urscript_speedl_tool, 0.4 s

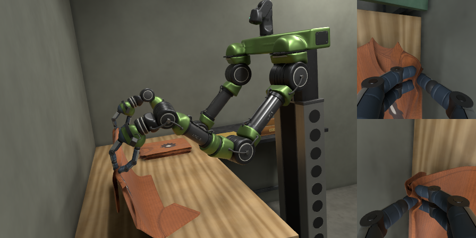R -363 345 1605, -52 85 -10, 79 52 32, 0, tips 0 -6 144, 12 6 146, -12 6 146. L -243 345 997, -52 85 -10, -85 -53 -8, 0, tips 0 8 145, 12 -9 146, -12 -9 146. Base. Camera 646, -2 20 98, 99 12 0

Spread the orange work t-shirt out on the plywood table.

speedl(in_tool([0.017, -0.041, -0.032, 0.13, 0.02, 0.00]), a=5) # right
rq_move(255) # right
set_thumb([0.000, 0.000, 0.000]) # right
set_index([0.000, 0.000, 0.000]) # right
set_middle([0.000, 0.000, 0.000]) # right
speedl(in_tool([-0.003, 0.046, -0.034, -0.13, 0.01, 0.00]), a=5) # left
rq_move(255) # left
set_thumb([0.000, 0.000, 0.000]) # left
set_index([0.000, 0.000, 0.000]) # left
set_middle([0.000, 0.000, 0.000]) # left
set_base([0.000, 0.000, 0.000])
